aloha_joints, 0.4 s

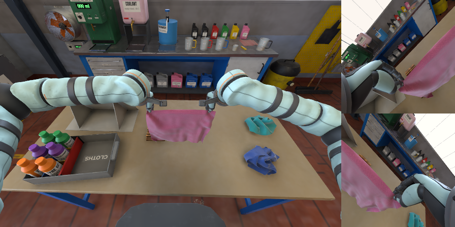R joints 61 55 -48 123 87 -114 109, 457 -154 1133, -1 0 -100, 100 -1 -1, 0, tips 10 40 101, 18 44 104, 5 48 105. L joints 80 50 -69 119 87 -105 118, 457 83 1136, 0 -1 -100, -100 1 0, 0, tips 11 -39 102, 18 -46 104, 2 -46 104. Torso joints 373. Base. Head 0 45. Camera 86 1 1505, 69 0 -72, 0 -100 0
[1.395, 0.868, -1.198, 2.074, 1.512, -1.835, 2.068, 0.00, 0.011, -0.039, 0.102, 0.018, -0.046, 0.104, 0.002, -0.046, 0.104, 1.065, 0.958, -0.845, 2.141, 1.524, -1.997, 1.900, 0.00, 0.010, 0.040, 0.101, 0.018, 0.044, 0.104, 0.005, 0.048, 0.105, 0.373, 0.000, 0.000, 0.000, 0.002, 0.785]

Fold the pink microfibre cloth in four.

[1.395, 0.868, -1.199, 2.073, 1.511, -1.835, 2.068, 0.00, 0.017, -0.066, 0.084, 0.016, -0.025, 0.093, 0.004, -0.036, 0.099, 1.062, 0.959, -0.843, 2.143, 1.519, -1.994, 1.898, 0.00, 0.017, 0.066, 0.084, 0.016, 0.024, 0.093, 0.004, 0.036, 0.098, 0.373, 0.000, 0.000, 0.000, 0.001, 0.785]
